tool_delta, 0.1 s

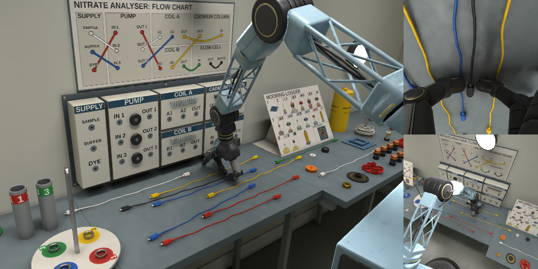R 126 643 1186, 12 98 14, -56 -5 83, 16, tips 0 -21 158, 30 124 157, 0 19 160, -30 124 157. Base. Camera 652, 1 37 93, 100 -3 0

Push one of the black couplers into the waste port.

R500500503500500500500t500500500i500500501m500500500r500500501 B500500500
